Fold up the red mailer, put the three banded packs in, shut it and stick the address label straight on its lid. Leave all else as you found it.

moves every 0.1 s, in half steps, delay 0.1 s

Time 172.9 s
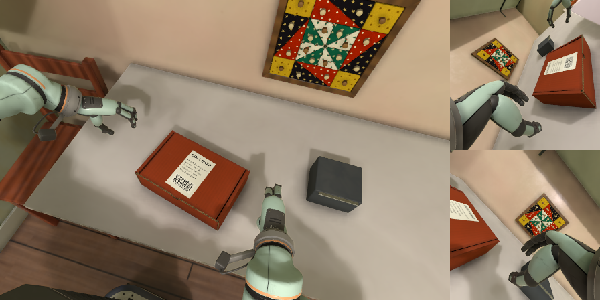C557 R530631297511591541523457587044t513511604i518567605m503568605e560587196 L444630347520598507408521466044t513489604i518433605m503432605e347607311

done
